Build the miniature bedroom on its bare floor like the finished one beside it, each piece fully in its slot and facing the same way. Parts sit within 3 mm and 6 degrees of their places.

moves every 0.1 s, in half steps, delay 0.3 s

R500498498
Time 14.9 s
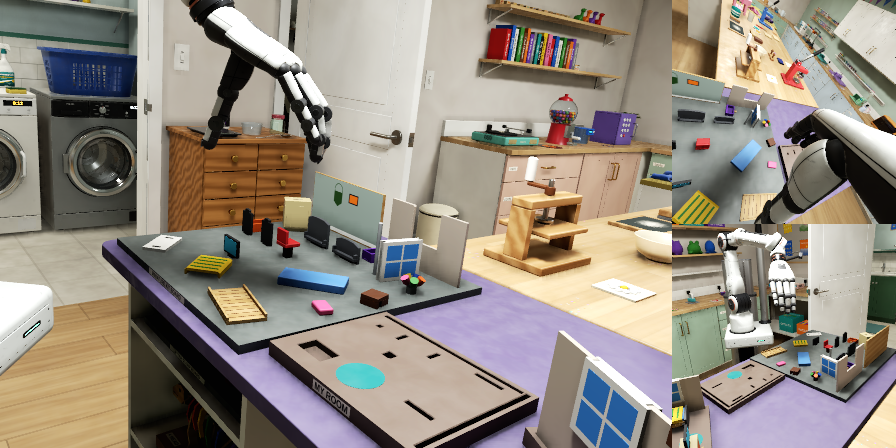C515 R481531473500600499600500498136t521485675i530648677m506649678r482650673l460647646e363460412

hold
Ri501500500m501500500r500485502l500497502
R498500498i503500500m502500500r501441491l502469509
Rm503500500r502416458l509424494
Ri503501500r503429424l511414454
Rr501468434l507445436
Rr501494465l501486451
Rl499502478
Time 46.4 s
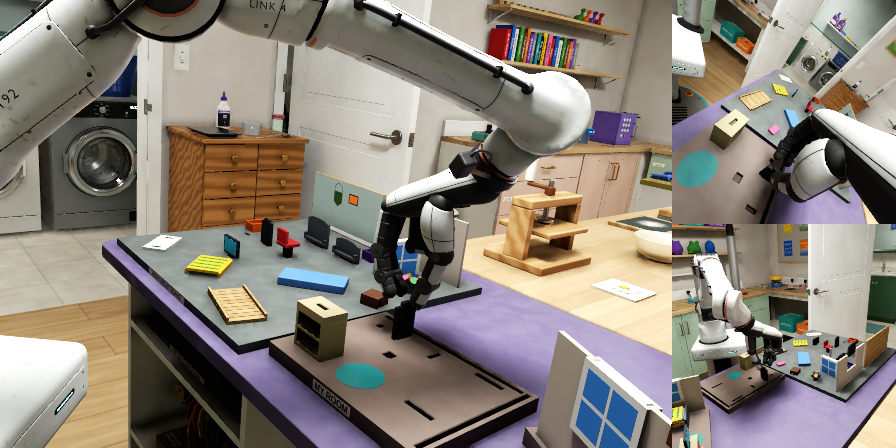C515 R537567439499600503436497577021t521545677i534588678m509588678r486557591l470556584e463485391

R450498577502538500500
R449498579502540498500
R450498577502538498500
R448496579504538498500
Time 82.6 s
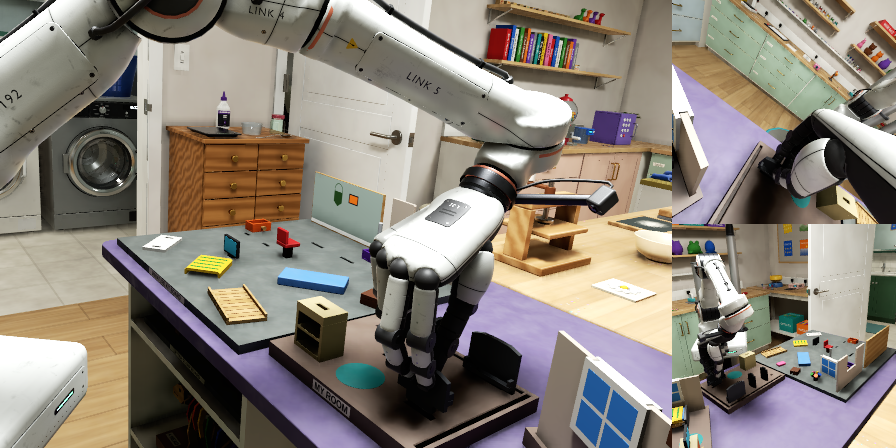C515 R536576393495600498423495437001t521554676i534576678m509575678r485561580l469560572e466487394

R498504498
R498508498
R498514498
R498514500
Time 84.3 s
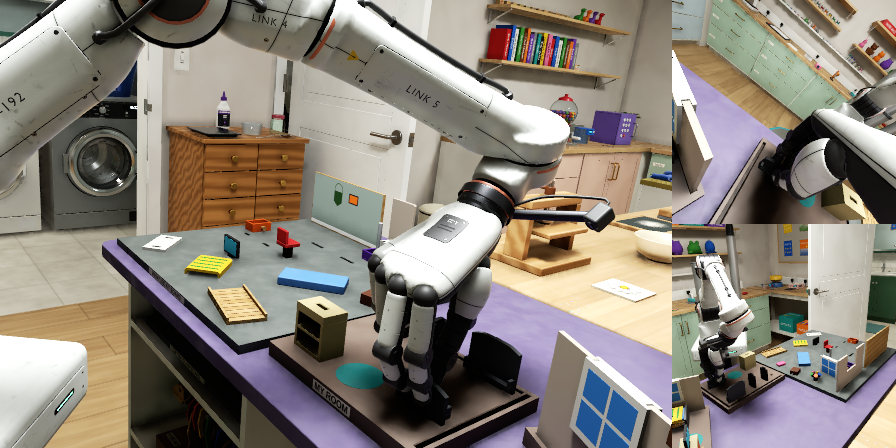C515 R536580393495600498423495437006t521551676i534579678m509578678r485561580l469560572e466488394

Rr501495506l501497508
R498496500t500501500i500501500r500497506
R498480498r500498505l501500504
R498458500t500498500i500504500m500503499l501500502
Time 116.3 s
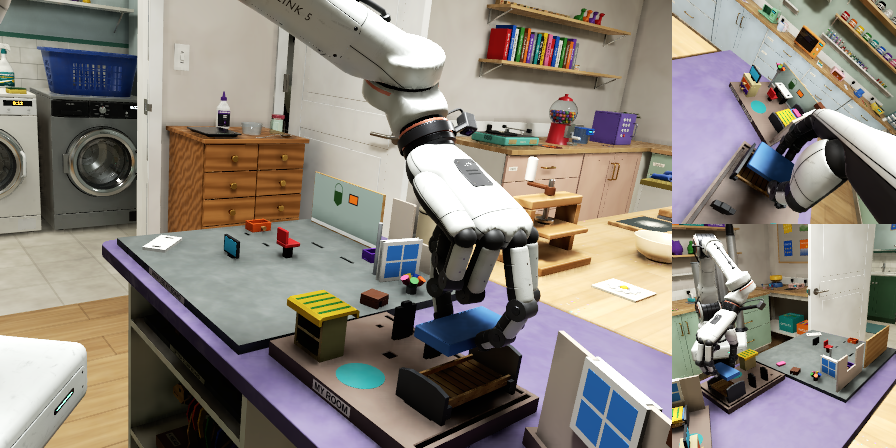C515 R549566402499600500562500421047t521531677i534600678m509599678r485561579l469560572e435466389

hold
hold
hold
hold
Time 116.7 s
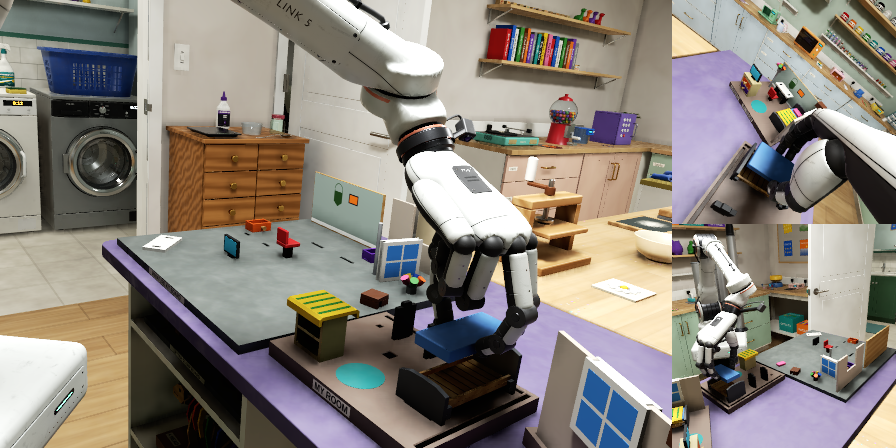C515 R550567402500600499562499421047t521531677i534600678m509599678r485561579l469560572e435466389

R498496498
R496496498
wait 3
R498516500500498502500
R498536500498498502500
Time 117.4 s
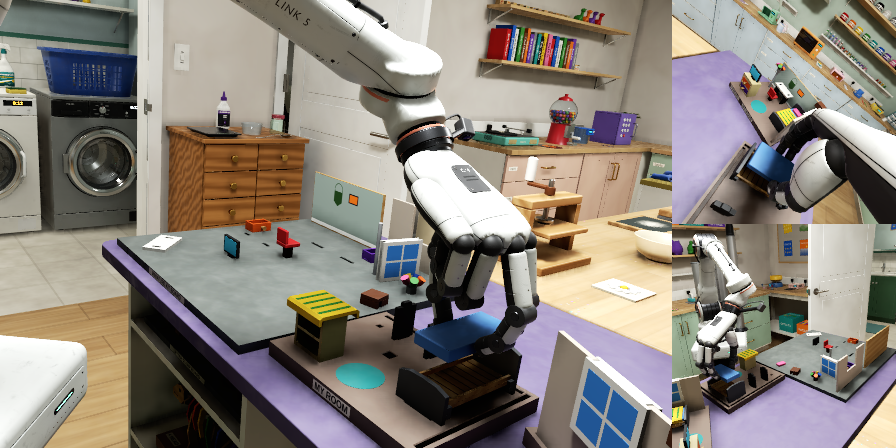C515 R549567402501600500562499421047t521531677i534600678m509599678r485561579l469560572e434466389

R498546500
R498542500500500500500
R498524498
R498506498
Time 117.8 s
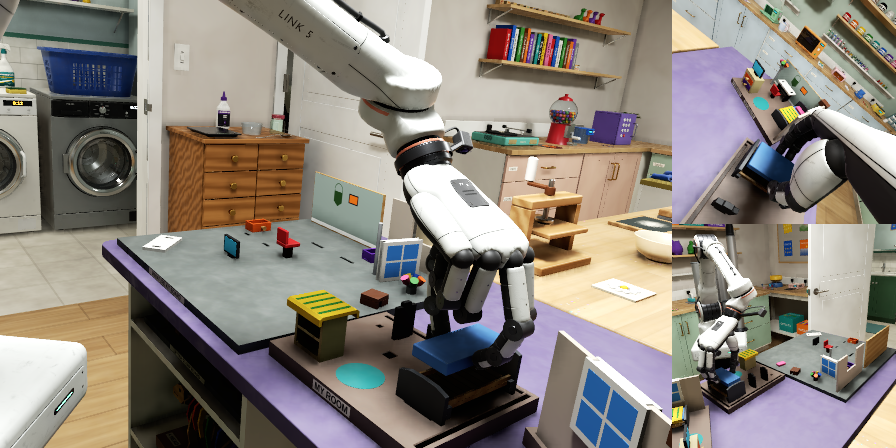C515 R549573402499600498562499422047t521531677i534600678m509599678r485561579l469560572e437467391

R498498498
R498500498
R498502498
R498502500
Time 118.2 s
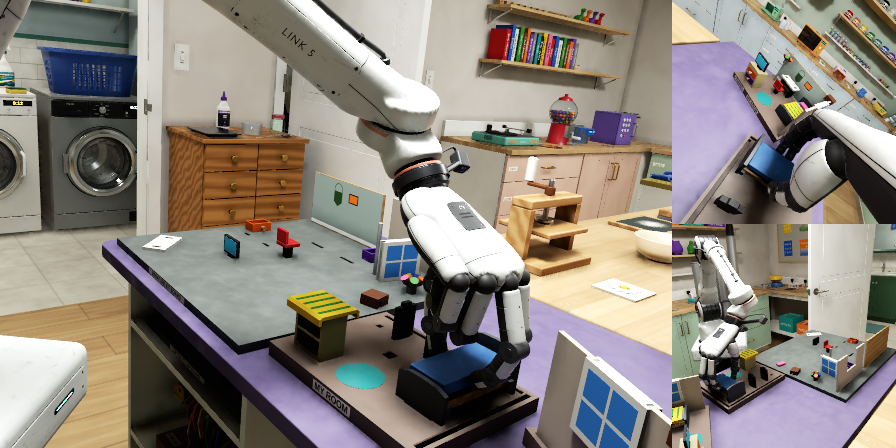C515 R549577402499600499563499422047t521531677i534600678m509599678r485561579l469560572e438468391

R498502500
R498506498
R498506498
R498504498
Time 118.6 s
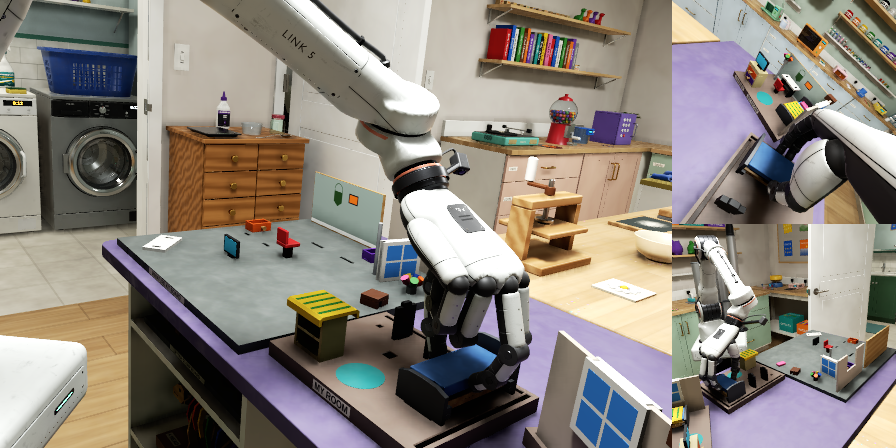C515 R549578402499600499562499422047t521531677i534600678m509599678r485561579l469560572e439468391

hold
hold
R496502500t500509498i500496499m500496498
Rt500503500i500499500m500498500
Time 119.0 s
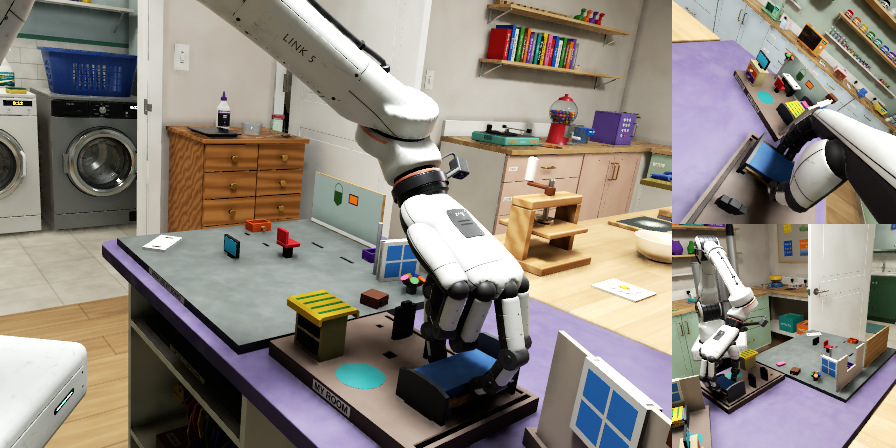C515 R550579402500600498563499422047t521531677i534600678m509599678r485561579l469560572e439468391

Rt500499500i500501500m500501500
Rt500499500i500501500
Rt500499500i500502500m500502500
Rt500498500i500503500m500503500
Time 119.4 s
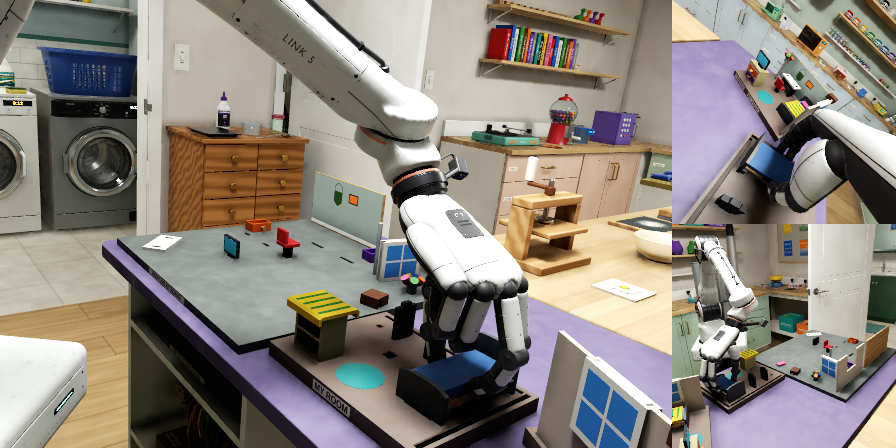C515 R549579402500600498563499422049t521529677i534600678m509600678r485561579l469560572e439468391

Rt500495500i500507500m500508500r500499502l500499502
R498498498t500494500i500509500m500510500
Rt500497500i500506500m500507500r500497508l501497507
Ri500502500m500502500r500498505l502496506
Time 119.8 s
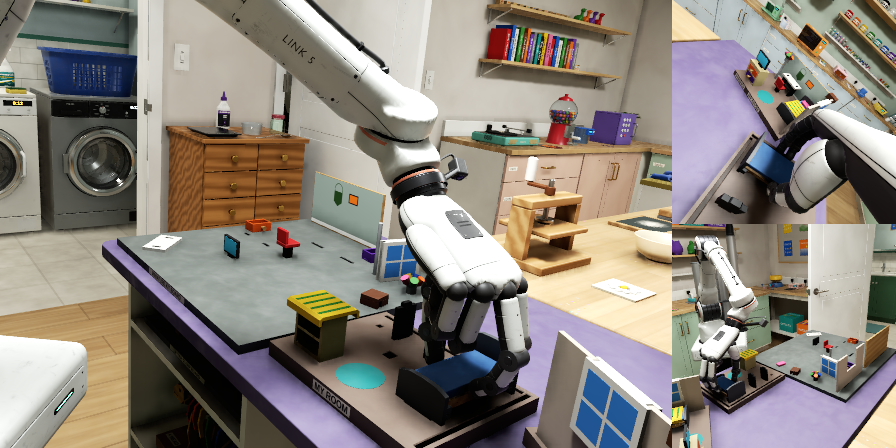C515 R549579402499600498563499422056t521527677i534604678m509604678r485561580l469559572e439468391

R498494498i500499500m500499500r500498509l501498507
R498476498r500499507l501499506
R498456500500502500500t500497500i500502500m500502500r500499506l500501504
R489444505500512500500t500494500i500506500m500505500l501500503
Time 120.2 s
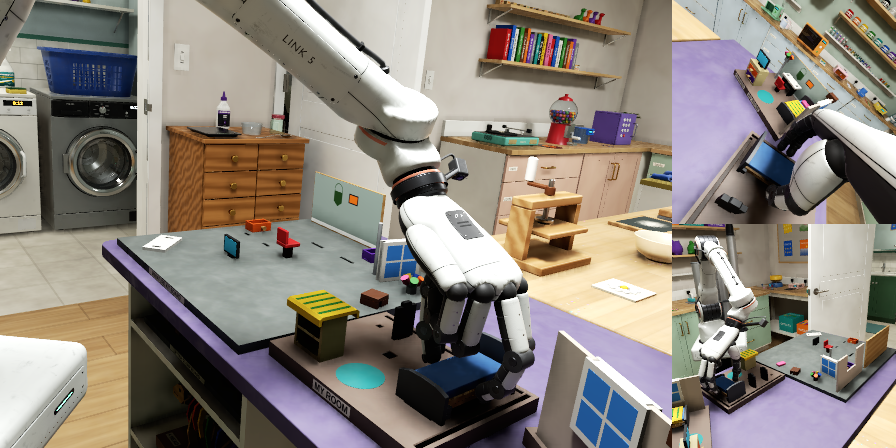C515 R549579402499600499562499422065t521524677i534610678m509610678r486558589l469555581e439468391

R477448510500524500500
R468464515500532500500m500503500
R466482517500536500500
R464492516500538502500
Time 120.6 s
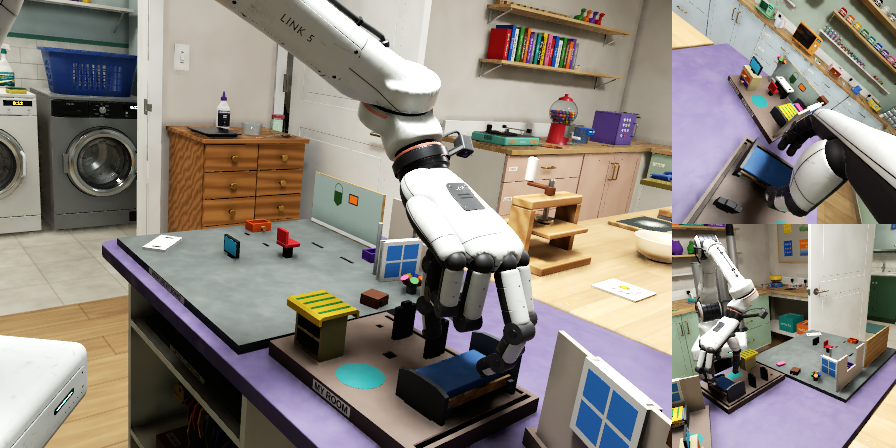C515 R547569403500600499555499417074t521519677i534614678m509614678r486557594l470555585e436467391

R464490516500540502500
R464490516500540502500
R464492516500540502500
R464492516500538502500
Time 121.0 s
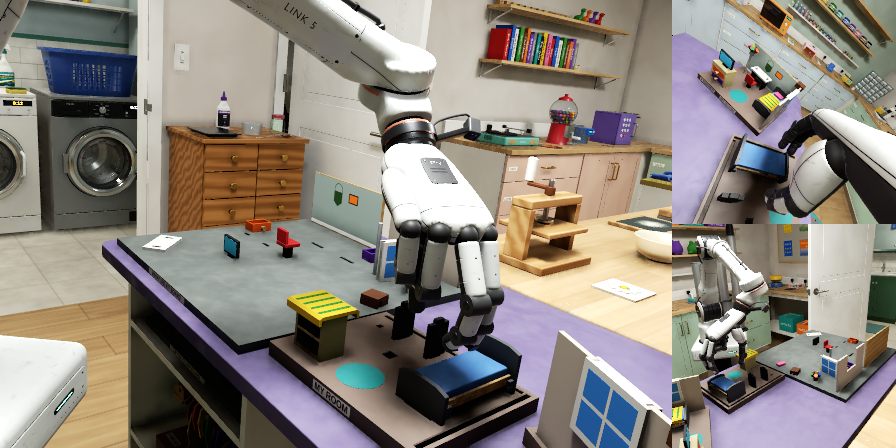C515 R540566407500600499529499404076t521518677i534615678m509615678r486557594l470555585e437468394

R462492516500538502500
R462490514500540502500
R464490514500540502500
R464492516500538502500
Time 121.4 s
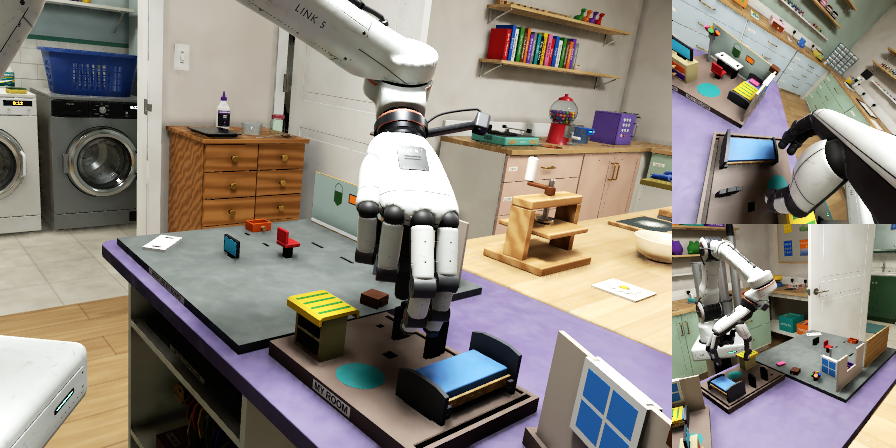C515 R531564411500600499497499400076t521518677i534615678m509615678r486557594l470555585e440470397

R464492516500538502500
R464490516502540502500
R462492514502540502500
R462492514500540500500
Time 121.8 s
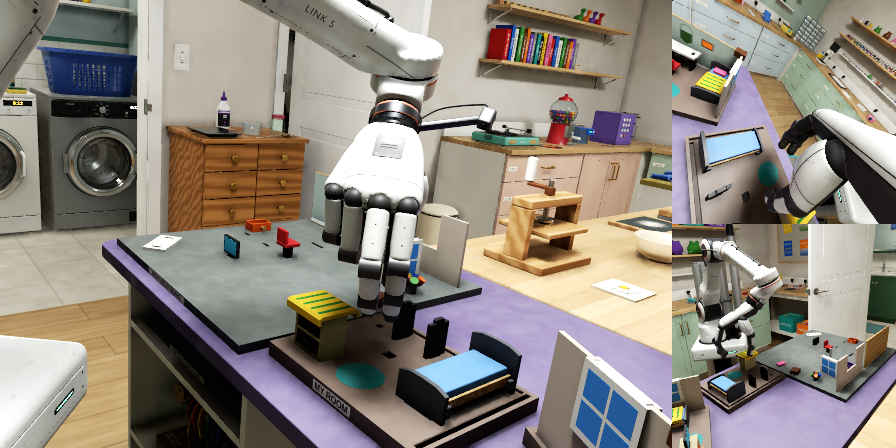C515 R525562415500600499472499404076t521518677i534615678m509615678r486557594l470555585e442472399

R462490514500538500500
R464490516500538502500
R464490514500538502500
R464496514500538502500
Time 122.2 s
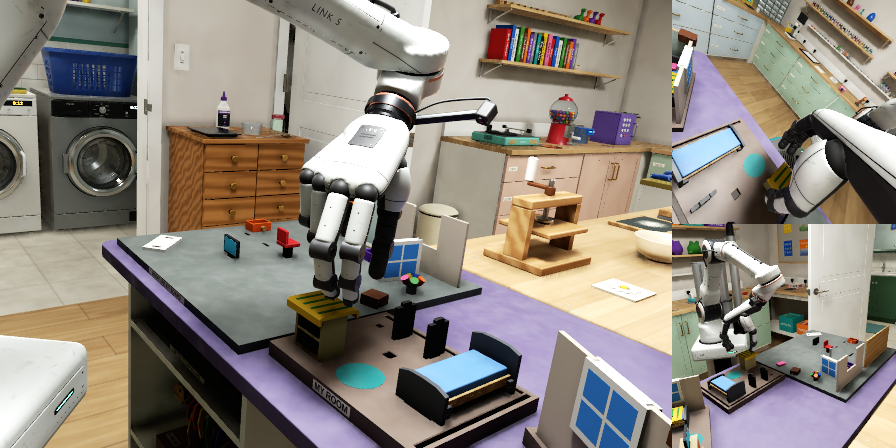C515 R517560419500600500445500417076t521518677i534615678m509615678r486557594l470555585e443473400

R468500513502534500500
R477514508502524500500
R488526503502512502500
R494524499
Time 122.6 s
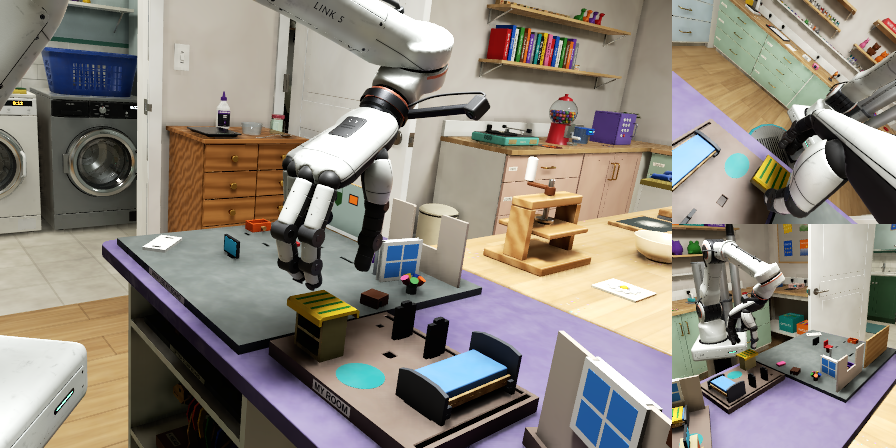C515 R509559423500600500422500437076t521518677i534615678m509615678r486557594l470555585e444473400

R496512498
R498504498
R498500498
hold
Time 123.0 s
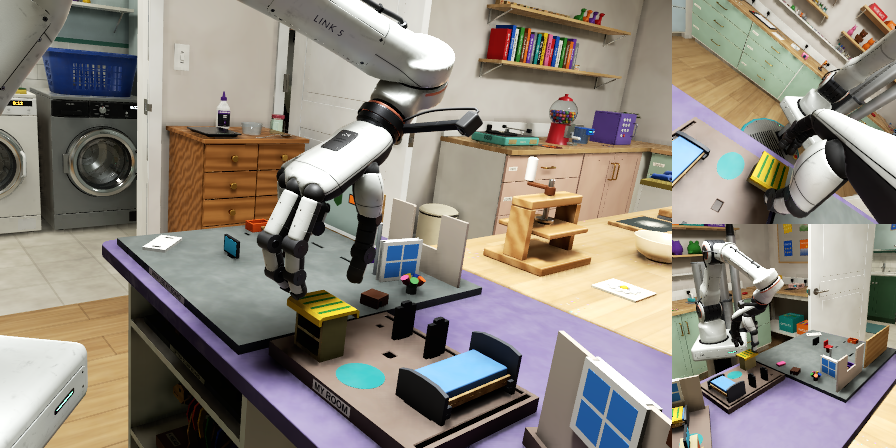C515 R508564423499600500421499439076t521518677i534615678m509615678r486557594l470555585e445473400

hold
R498516498
R500532498500502498500
R500538498
R498532498
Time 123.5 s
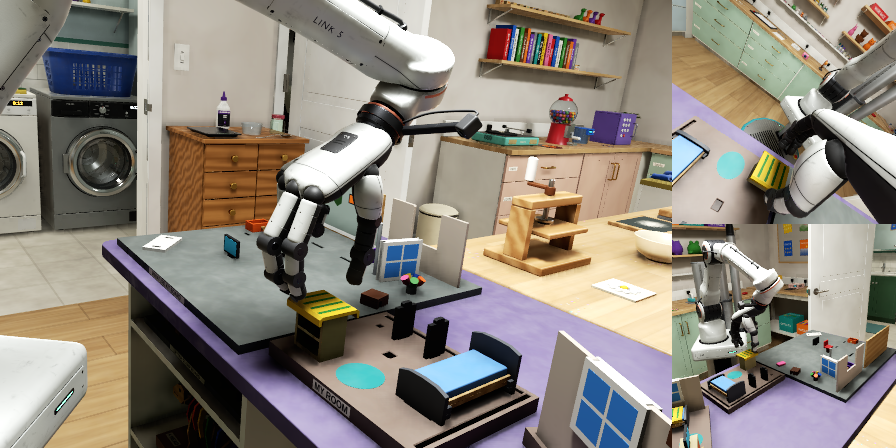C515 R508564423499600500421500439076t521518677i534615678m509615678r486557594l470555585e445473400

R498518498
hold
R498498498
Rt500504500i500497500m500497500
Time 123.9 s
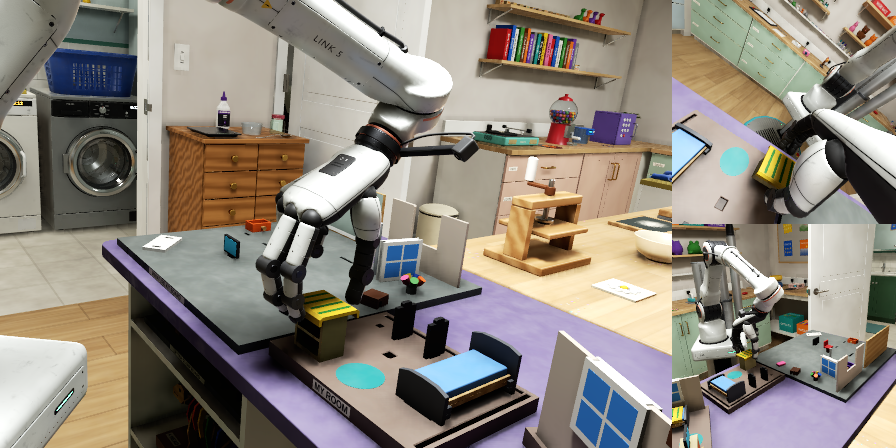C515 R509572423500600500420500440076t521518677i534615678m509615678r486557594l470555585e447475401

R498498498t500506500i500495500m500495500
Ri500495500m500495500
Rt500504500i500495500m500495500
Rt500504500i500495500m500495500
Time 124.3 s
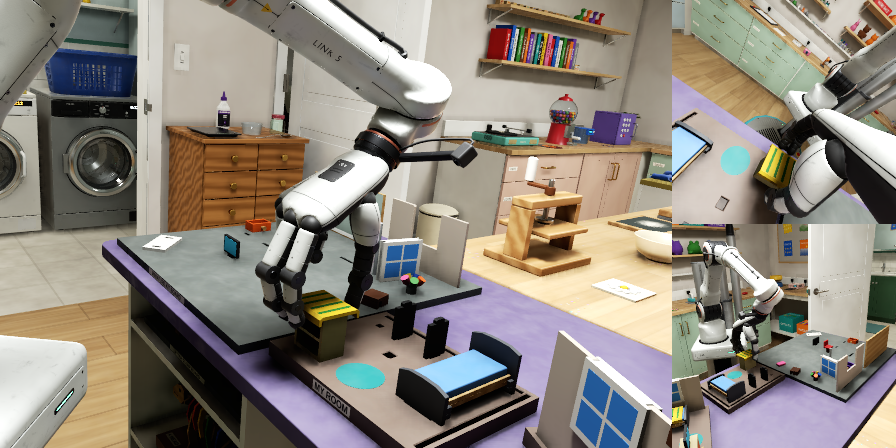C515 R509573423500600500420500440070t521521677i534613678m509612678r486557594l470555585e447475401

Rt500504500i500495500m500495500
Rt500504500i500495500m500495500
Rt500501500i500499500m500499500
Rt500505499i500498499m500499499r500500499l500500498
